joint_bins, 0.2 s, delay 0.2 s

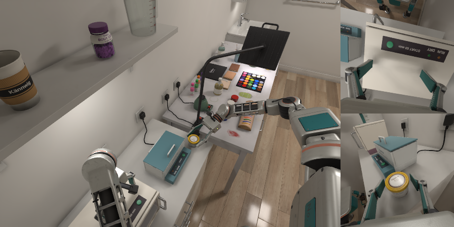R joints 63 70 -89 77 -29 57 -121, 597 -404 43, 42 80 -42, 89 -46 0, 83. L joints 82 4 -44 55 158 164 143, 677 129 220, 0 0 -100, 0 100 0, 144. Torso joints 287. Camera 369 259 946, 36 -61 -70, -87 -49 -2

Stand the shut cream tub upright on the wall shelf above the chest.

129 129 128 129 127 128 129 117 128 128 128 128 128 128 128 255 128
